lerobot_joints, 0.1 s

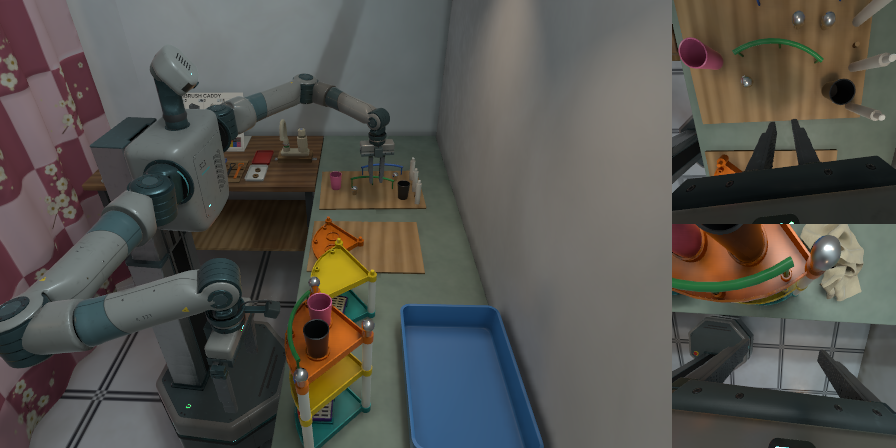R joints 83 96 -72 116 95 -99 21, 384 -579 256, 0 0 -100, 0 -100 0, 128. L joints 92 63 -102 94 90 -80 133, 596 466 130, 0 0 -100, 98 22 0, 28. Torso joints 753. Base. Camera 668 -1091 1031, -12 80 -59, 99 14 -2
{"right_j1.pos": 82.6, "right_j2.pos": 95.7, "right_j3.pos": -72.0, "right_j4.pos": 116.5, "right_j5.pos": 95.4, "right_j6.pos": -99.1, "right_j7.pos": 21.3, "right_grip.pos": 100, "left_j1.pos": 92.3, "left_j2.pos": 63.3, "left_j3.pos": -102.2, "left_j4.pos": 94.1, "left_j5.pos": 90.3, "left_j6.pos": -79.8, "left_j7.pos": 133.3, "left_grip.pos": 22, "t1.pos": 752.6, "forward.pos": 0.0, "left.pos": 0.0, "turn_left.pos": 0.0}

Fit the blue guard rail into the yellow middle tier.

{"right_j1.pos": 82.4, "right_j2.pos": 95.8, "right_j3.pos": -72.1, "right_j4.pos": 116.5, "right_j5.pos": 95.3, "right_j6.pos": -98.9, "right_j7.pos": 21.3, "right_grip.pos": 100, "left_j1.pos": 91.6, "left_j2.pos": 64.9, "left_j3.pos": -102.7, "left_j4.pos": 89.4, "left_j5.pos": 90.8, "left_j6.pos": -78.8, "left_j7.pos": 140.0, "left_grip.pos": 22, "t1.pos": 754.2, "forward.pos": 0.0, "left.pos": -0.1, "turn_left.pos": 0.0}
